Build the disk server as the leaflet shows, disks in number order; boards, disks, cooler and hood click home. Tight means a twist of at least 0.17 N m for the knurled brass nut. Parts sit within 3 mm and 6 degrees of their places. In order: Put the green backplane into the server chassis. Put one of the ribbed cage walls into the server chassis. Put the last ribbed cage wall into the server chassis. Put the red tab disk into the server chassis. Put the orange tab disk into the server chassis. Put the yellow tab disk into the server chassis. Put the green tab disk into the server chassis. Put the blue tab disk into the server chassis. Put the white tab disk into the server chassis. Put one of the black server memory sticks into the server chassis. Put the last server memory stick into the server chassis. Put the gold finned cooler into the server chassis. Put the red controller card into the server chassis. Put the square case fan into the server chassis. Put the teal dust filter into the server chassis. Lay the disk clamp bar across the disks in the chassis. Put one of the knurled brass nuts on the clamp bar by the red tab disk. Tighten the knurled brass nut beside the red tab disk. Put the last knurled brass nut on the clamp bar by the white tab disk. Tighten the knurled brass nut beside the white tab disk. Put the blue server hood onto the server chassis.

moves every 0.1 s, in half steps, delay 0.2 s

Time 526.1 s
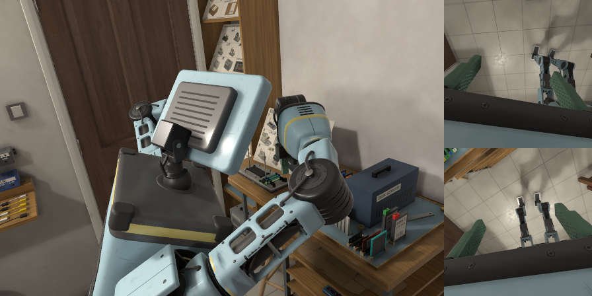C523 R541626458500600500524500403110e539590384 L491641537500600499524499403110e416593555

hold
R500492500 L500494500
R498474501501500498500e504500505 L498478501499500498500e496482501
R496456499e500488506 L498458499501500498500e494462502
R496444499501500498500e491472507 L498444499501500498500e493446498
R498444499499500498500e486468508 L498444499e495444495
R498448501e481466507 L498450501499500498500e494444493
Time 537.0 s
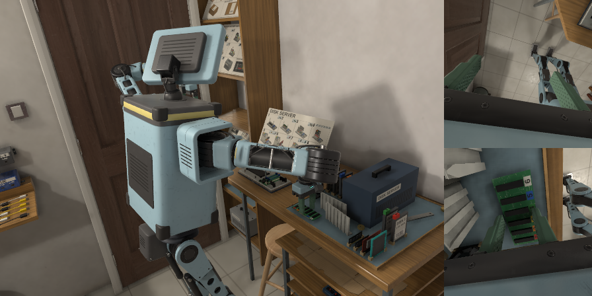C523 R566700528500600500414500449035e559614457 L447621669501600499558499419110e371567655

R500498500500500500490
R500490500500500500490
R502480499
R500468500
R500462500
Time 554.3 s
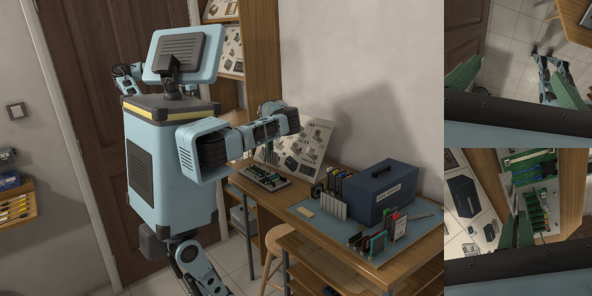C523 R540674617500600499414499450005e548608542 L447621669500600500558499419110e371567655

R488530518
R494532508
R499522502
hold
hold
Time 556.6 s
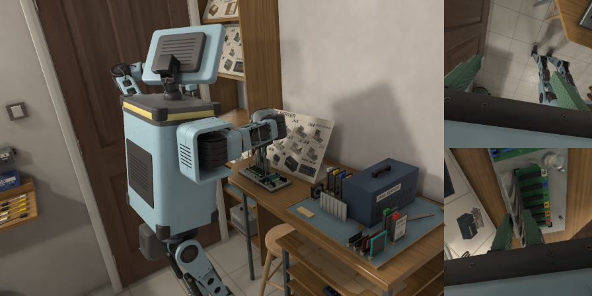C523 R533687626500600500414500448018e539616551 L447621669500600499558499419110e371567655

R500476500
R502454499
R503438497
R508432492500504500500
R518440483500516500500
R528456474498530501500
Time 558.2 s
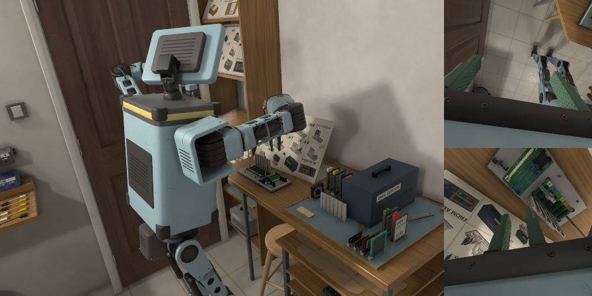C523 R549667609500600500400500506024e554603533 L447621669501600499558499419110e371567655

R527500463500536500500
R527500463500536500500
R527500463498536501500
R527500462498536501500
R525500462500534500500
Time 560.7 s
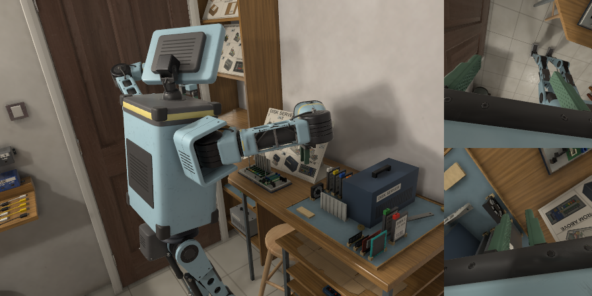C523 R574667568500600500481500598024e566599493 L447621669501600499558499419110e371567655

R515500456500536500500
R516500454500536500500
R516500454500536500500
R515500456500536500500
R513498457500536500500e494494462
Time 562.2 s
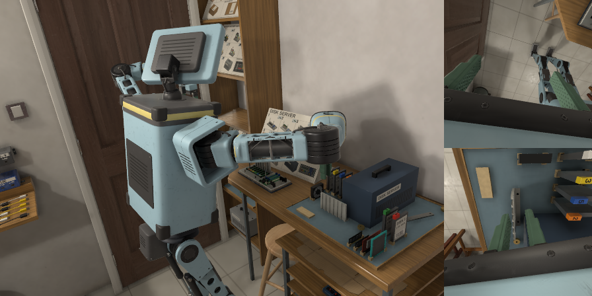C523 R586667530500600500578500563024e560600458 L447621669501600499558499419110e371567655

R505532482500512500500
R503540489
R501528496
hold
hold
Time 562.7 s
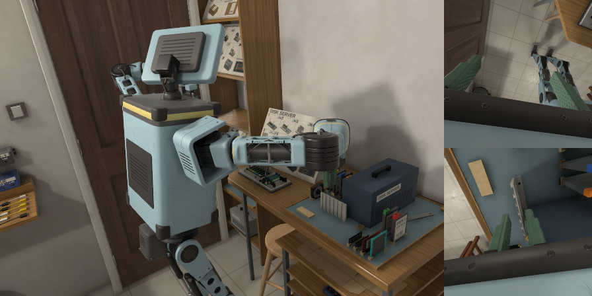C523 R587673525500600500586500552024e559603455 L447621669501600499558499419110e371567655

hold
R498526501
R496552501502502499500e504510507
R498562501
R500554500
R500544500
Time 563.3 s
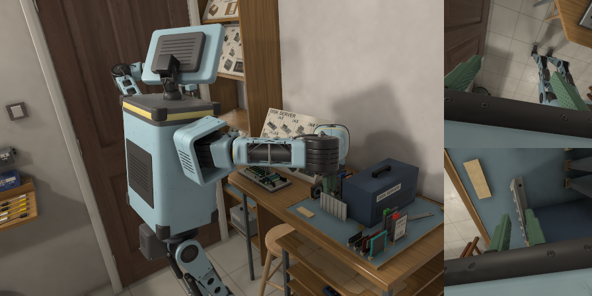C523 R587682525500600500586500551024e559605457 L447621669500600499558499419110e371567655

R498530501
hold
R500504500
hold
R500500500500500500476
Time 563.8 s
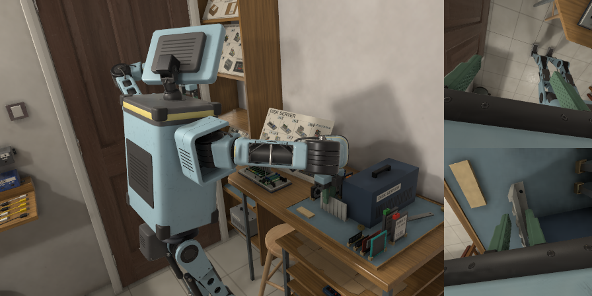C523 R587690525500600500586500551024e560608458 L447621669500600499558499419110e371567655

hold
hold
hold
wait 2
R500492500
R500478500
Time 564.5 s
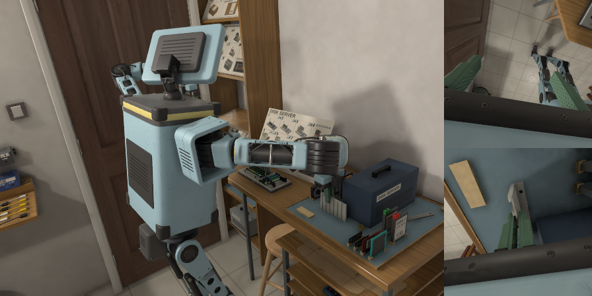C523 R587690525500600501586500551005e560608458 L447621669500600499558499419110e371567655

R500462500
R500450500
R500458500
R500480500
hold
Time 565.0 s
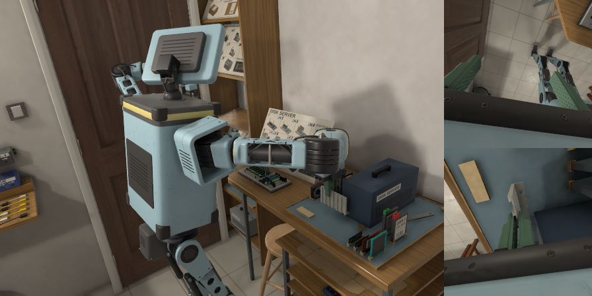C523 R587680525500600501586499551005e559605456 L447621669501600499558499419110e371567655

hold
R500468500
R500434500
R500408500e493466491
R500398500
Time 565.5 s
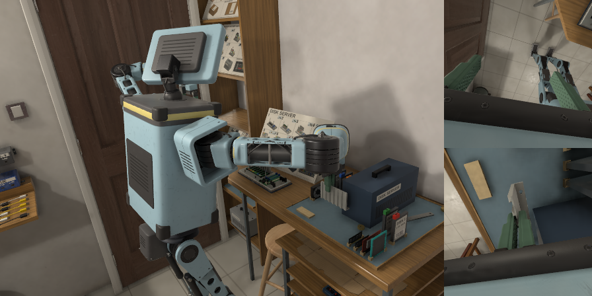C523 R587673525500600501586499551005e558603455 L447621669501600499558499419110e371567655

R498394501498500499500
R495402504498498499500
R485430512500484500500
R474462520501472502500
R467488524498466501500
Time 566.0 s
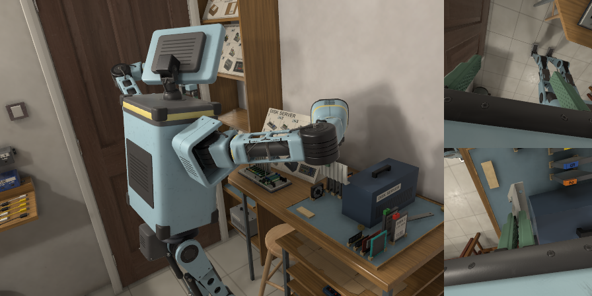C523 R586648526501600501585499553005e557596454 L447621669500600499558499419110e371567655

R464498527498464501500
R464502527500464500500e506492515
R464502527501464502500e504488515
R464502527501464502500
R464502529500464500500
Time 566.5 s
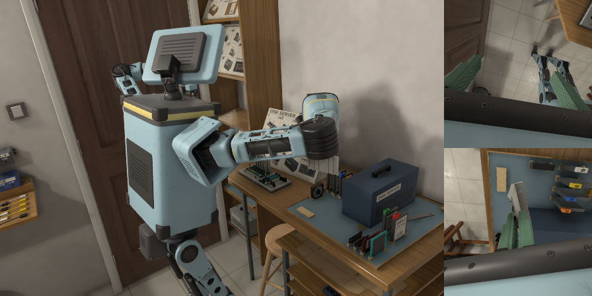C523 R575646533500600500560500580005e559593458 L447621669500600499558499419110e371567655

R464508529500464500500
R467502530500464500500
R467500530500464500500
R467502530500464500500
R467504530501464502500
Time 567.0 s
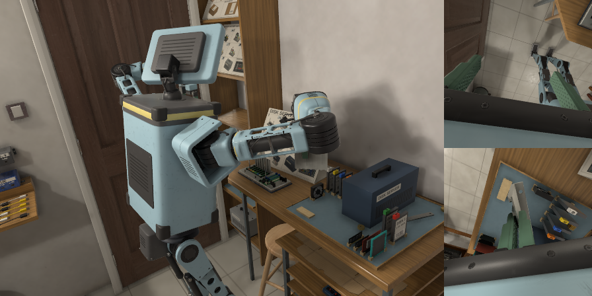C523 R566647541500600500530500595005e561592464 L447621669500600499558499419110e371567655

R469504529501464502500
R469502531500464500500
R469502531500466500500
R469502531500466500500e506490538
R470502533500464500500
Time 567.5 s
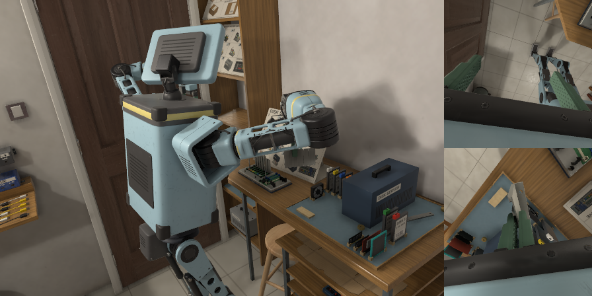C523 R557648549500600500496500600005e563591473 L447621669500600499558499419110e371567655

R472502533500464500500
R472502533502464499500
R472504533500464500500
R474502532500466500500
R485500521501480502500
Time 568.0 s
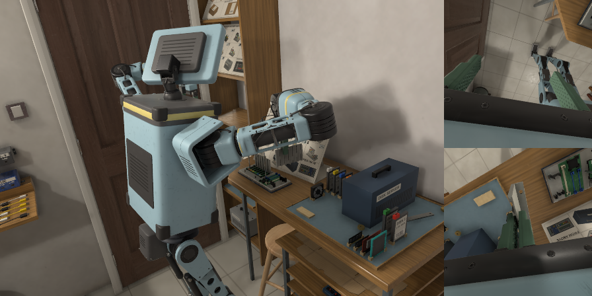C523 R550648557500600500465500594005e564590481 L447621669500600499558499419110e371567655

hold
hold
hold
hold
hold
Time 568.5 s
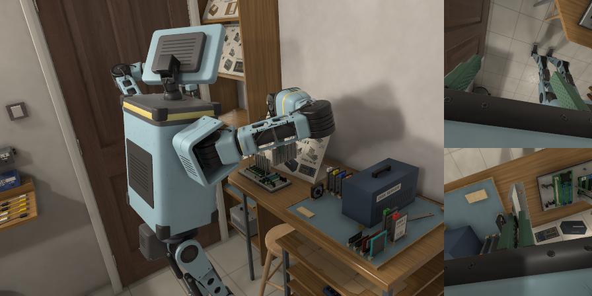C523 R547648561500600500454500589005e564590486 L447621669500600499558499419110e371567655

R490502515499484498500
R477502529499468498500
R473502537500464500500
R475502538500464500500
R475502536500464500500e497494542
R477502535500464500500
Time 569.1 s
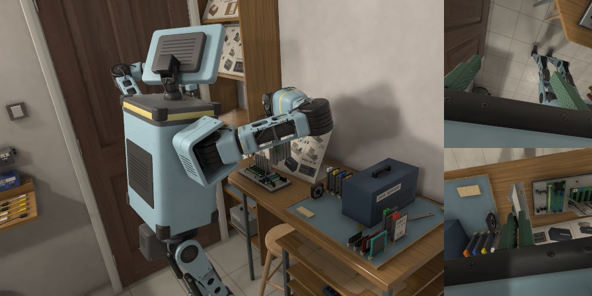C523 R542649567500600499436501577005e564591495 L447621669500600499558499419110e371567655

R477502535500464500500
R477502537501464502500
R478502539501464502500
R478504539502464499500
R480504539502464499500
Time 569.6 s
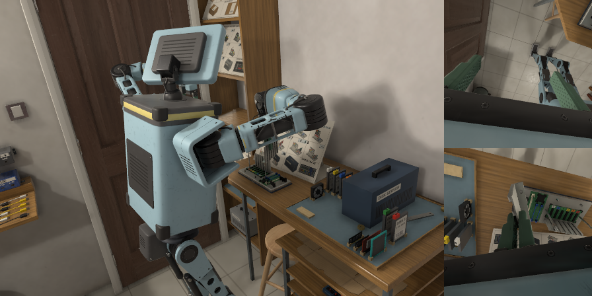C523 R536650577500600499413501550005e563591507 L447621669500600499558499419110e371567655

R480502539500464500500
R481502538500464500500
R481502536500464500500
R480502539500466500500
R480502541502466499500
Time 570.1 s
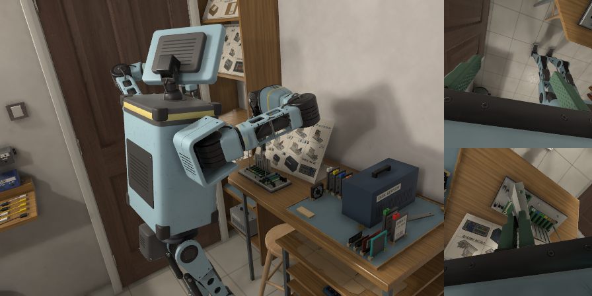C523 R530650588500600499402501517005e560592519 L447621669500600499558499419110e371567655

R483504542502464499500
R484508542500464500500
R483524542500466500500
R481546545502466499500
R483566544502464499500
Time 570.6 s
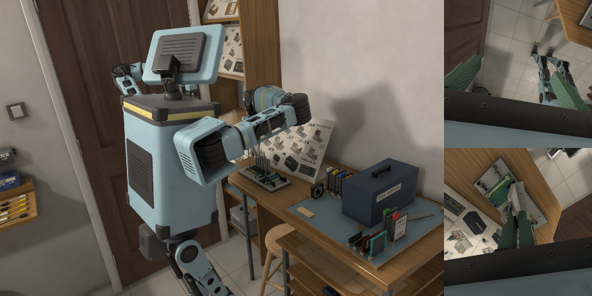C523 R525652599501600499401501484005e555595531 L447621669500600500558499419110e371567655

R486574539500464500500e478538539
R489572534500468500500e480536532
R491564529502472499500e482536526
R495556518502484501500e488532518
R497542511502494499500e492524510
